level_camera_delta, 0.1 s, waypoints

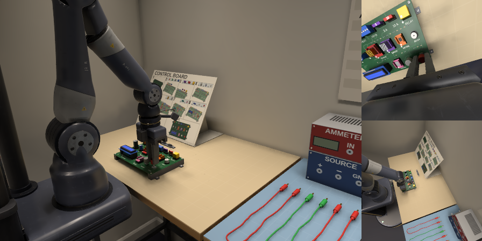R -109 408 825, 0 100 1, 63 0 -78, 18. Base. Camera 1315, -1 32 95, 100 4 0

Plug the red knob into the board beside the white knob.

R500503500499500501483 B500500500
